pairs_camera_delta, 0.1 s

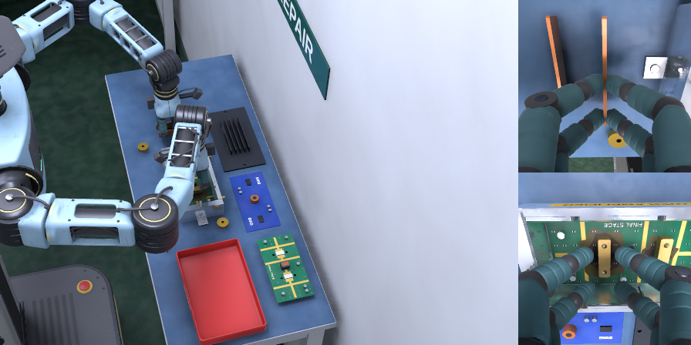R -159 21 1929, -3 63 77, -28 -75 60, 18, tips 18 -17 131, 19 17 131, -19 17 131, -19 -17 131. L -235 -112 2056, -3 65 76, 26 74 -62, 0, tips 19 7 130, 19 -6 131, -19 -6 131, -19 7 130. Base. Camera 2349, 3 -64 -77

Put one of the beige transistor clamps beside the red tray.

R: position x=-1 y=+4 z=+3 rotation rx=-0.5 ry=+0.0 rz=-0.1 grip=+1 thumb thumb_x=+0 thumb_y=+0 thumb_z=+0 index index_x=+0 index_y=+1 index_z=+1 middle middle_x=+0 middle_y=+1 middle_z=+0 ring ring_x=+0 ring_y=+0 ring_z=+0 | L: position x=-1 y=+2 z=+4 rotation rx=+0.6 ry=+0.0 rz=+0.2 grip=+1 thumb thumb_x=+0 thumb_y=-13 thumb_z=-7 index index_x=+0 index_y=+22 index_z=-13 middle middle_x=+0 middle_y=+21 middle_z=-12 ring ring_x=+0 ring_y=-22 ring_z=-12 | base forward=+0 left=+0 turn_left=+0.0
